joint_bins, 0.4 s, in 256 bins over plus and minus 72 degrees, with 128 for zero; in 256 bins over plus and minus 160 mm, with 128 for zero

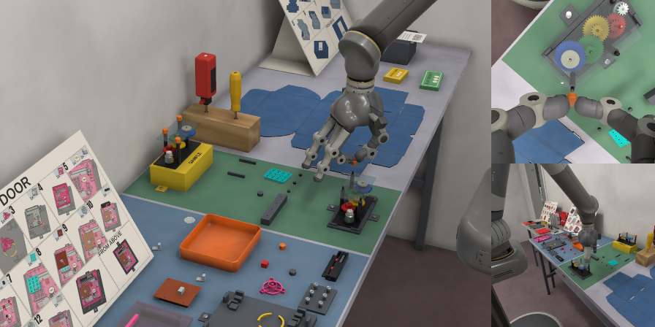R joints 48 22 33 125 -31 44 -63, 461 -141 102, 0 0 -100, 65 76 0, 4, tips 0 -16 158, 30 101 174, 0 12 160, -30 100 174. Torso joints 732. Base. Camera -36 1360 1002, 39 -77 -50, -89 -46 1

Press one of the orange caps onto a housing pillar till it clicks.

127 133 127 126 127 129 128 0 128 128 128 128 126 129 128 128 128 128 125 129 128 128 128 128
